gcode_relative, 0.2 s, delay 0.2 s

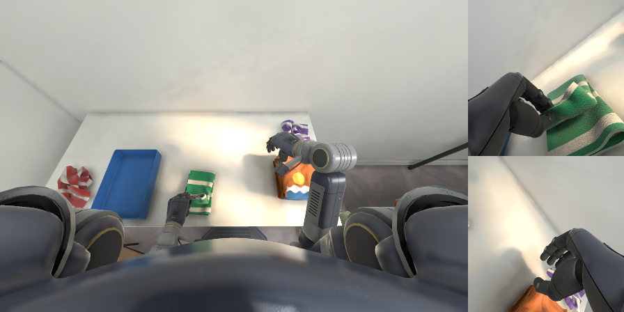R 367 -147 244, 8 4 -100, 90 42 9, 30, tips 15 24 124, 21 69 126, 4 69 126, -13 70 121, -27 72 109. L 246 190 63, 52 -3 -86, -85 6 -52, 0, tips 15 -38 124, 22 -54 127, 6 -51 127, -12 -47 122, -27 -49 109. Base. Head 0 62. Camera 95 0 745, 47 0 -88, 0 -100 0

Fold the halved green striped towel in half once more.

T1 G91 G1 X0.0 Y0.0 Z0.0 A0.0 B0.0 C0.0 S30.3
T2 G91 G1 X0.6 Y0.1 Z-0.1
